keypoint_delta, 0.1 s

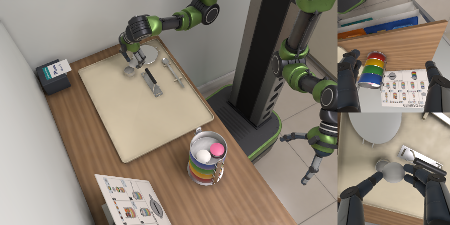R -197 1042 923, 2 100 -1, 85 -2 -53, 41, tips 0 -31 145, 12 28 147, -12 28 146. L 364 936 404, -41 91 -8, 19 0 -98, 126, tips 0 75 145, 12 -74 147, -12 -74 147. Base. Camera 1139, -3 85 53, 100 4 0

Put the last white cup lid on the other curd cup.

R469521501509499494485500509t500504499i500496499m500498500 L500500500 B500500500
